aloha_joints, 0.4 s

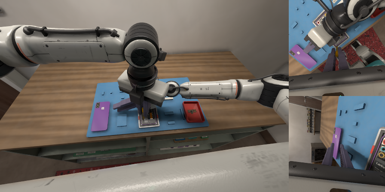R joints 64 38 -95 103 -62 19 -150, 409 79 56, 5 90 -44, -2 -44 -90, 20. L joints 94 9 -89 108 94 -90 65, 332 -32 135, 0 -1 -100, -55 -83 0, 10. Torso joints 406. Base. Head -8 54. Camera 142 -10 504, 58 -8 -81, -13 -99 0
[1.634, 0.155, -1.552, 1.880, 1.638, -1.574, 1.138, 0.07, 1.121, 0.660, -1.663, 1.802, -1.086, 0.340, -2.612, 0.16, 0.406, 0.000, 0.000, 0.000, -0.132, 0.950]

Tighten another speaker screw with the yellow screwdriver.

[1.678, 0.157, -1.577, 1.891, 1.671, -1.545, 2.114, 0.00, 1.137, 0.663, -1.672, 1.813, -1.092, 0.336, -2.594, 0.16, 0.400, 0.000, 0.000, 0.000, -0.134, 0.949]
